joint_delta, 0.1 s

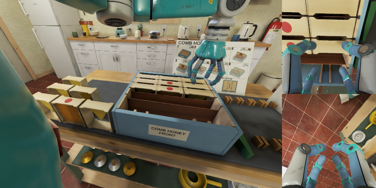R joints 53 100 -69 129 87 -68 21, 316 -425 213, 2 -2 -100, 92 38 1, 22, tips 0 -18 123, 18 0 123, 0 18 123, -18 0 123. L joints 69 32 -60 71 -106 92 38, 545 163 188, -1 0 -100, 98 -19 -1, 69, tips 0 41 123, 41 0 123, 0 -41 123, -41 0 123. Torso joints 527. Base. Head 46 34. Camera 138 63 360, 58 59 -56, 72 -70 0

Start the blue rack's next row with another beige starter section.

R501496500497500498500499t500499500i501500500m500500500r500500500 L499500500498500499498501t500501500i501500500m500500500r500500500 B506498537 E500500
